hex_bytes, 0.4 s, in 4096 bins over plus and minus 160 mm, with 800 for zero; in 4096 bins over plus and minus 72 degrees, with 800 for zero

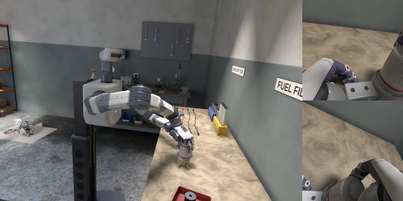R 235 544 1021, 0 100 1, 80 1 -60, 50, tips 15 14 124, 24 80 125, 6 79 125, -10 43 56, -22 42 51. L 251 630 1099, -11 65 -75, -99 0 15, 28, tips 15 -25 124, 24 -67 125, 7 -68 125, -10 -43 56, -22 -41 51. Base. Camera 1531, 2 26 97, 100 -7 0

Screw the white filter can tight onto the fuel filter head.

7F7803800807802CF2A1D800800800800800800800800800800800800800800800800800800800800800DD9800800800800800800800800800800800800800800800800800800
